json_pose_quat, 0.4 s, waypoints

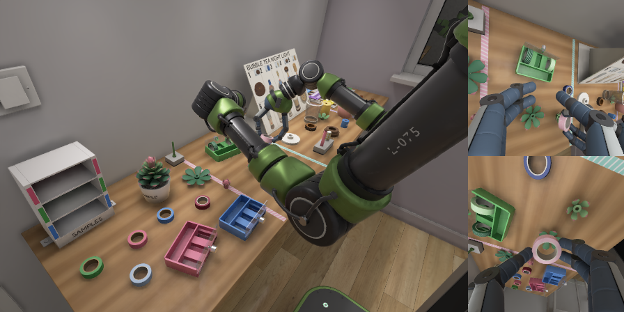R 532 -126 911, 0 36 -93, -89 -42 -16, 38, tips 0 -28 145, 12 28 146, -12 27 146. L 610 -30 953, 33 -43 -84, -2 -89 45, 31, tips 0 24 145, 12 -24 146, -12 -23 146. Base. Camera 131 523 1354, 53 -62 -58, -75 -66 4
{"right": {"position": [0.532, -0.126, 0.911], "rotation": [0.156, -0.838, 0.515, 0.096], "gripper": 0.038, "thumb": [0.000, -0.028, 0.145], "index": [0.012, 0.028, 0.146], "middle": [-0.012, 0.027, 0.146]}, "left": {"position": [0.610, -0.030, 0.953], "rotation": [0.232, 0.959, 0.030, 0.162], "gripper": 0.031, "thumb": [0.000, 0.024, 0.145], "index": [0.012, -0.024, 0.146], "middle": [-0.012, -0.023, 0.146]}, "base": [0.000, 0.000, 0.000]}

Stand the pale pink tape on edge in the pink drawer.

{"right": {"position": [0.591, -0.052, 0.946], "rotation": [0.251, -0.839, 0.458, 0.154], "gripper": 0.023, "thumb": [0.000, -0.017, 0.142], "index": [0.012, 0.019, 0.144], "middle": [-0.012, 0.019, 0.144]}, "left": {"position": [0.573, 0.007, 0.978], "rotation": [0.373, 0.909, 0.093, 0.162]}}
